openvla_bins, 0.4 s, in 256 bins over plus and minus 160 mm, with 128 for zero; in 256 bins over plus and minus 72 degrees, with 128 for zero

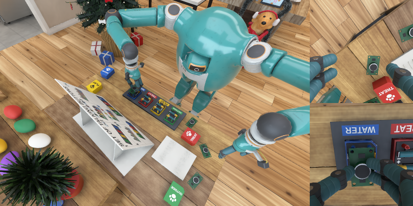R -117 -90 843, -3 59 81, 81 49 -32, 17, tips 0 -18 145, 12 15 146, -12 17 147. L 301 196 580, -4 58 81, -97 17 -17, 71, tips 0 45 146, 12 -43 146, -12 -43 147. Base. Camera 711, 4 -58 -82

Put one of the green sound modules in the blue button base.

128 133 135 128 128 128 4 128 128 128 128 128 128 128 128 128 128 128 128 128 128 128 130 128 125 128 128 130 128 128 130 128 128 128 128
